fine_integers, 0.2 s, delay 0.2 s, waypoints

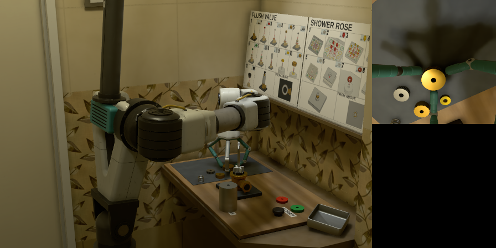R 569 239 -1, 0 0 -100, 36 -93 0, 47, tips 0 -30 167, 26 15 167, -26 15 167. Camera -503 -1278 727, 49 83 -27, 86 -51 -2
56855,23861,-138,-30871,-5770,-10,4716,0,-2989,16729,2590,1493,16745,-2617,1500,16740

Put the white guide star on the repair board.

56545,23150,4101,-30916,-5721,17,4741,0,-2864,16729,2525,1437,16735,-2629,1497,16730
